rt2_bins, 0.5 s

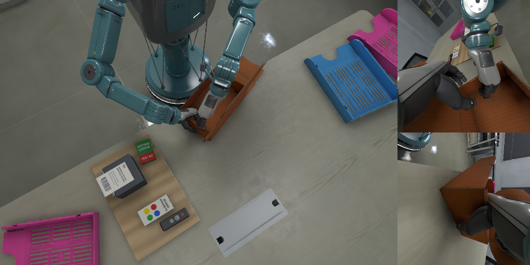R 599 -235 770, 60 10 -79, -28 96 -9, 5, tips 15 38 123, 21 59 124, 4 58 123. L 604 -198 859, 0 -1 -100, -49 87 0, 50, tips 15 -14 125, 21 -79 125, 4 -79 125. Base. Camera 902 -425 1744, -28 18 -94, 55 84 0

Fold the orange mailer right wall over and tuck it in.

0 128 128 128 128 128 128 255 128 128 128 128 128 128 128 128 128 129 128 115 128 128 128 122 128 128 128 128 128 128 128 128 128 128 128 128
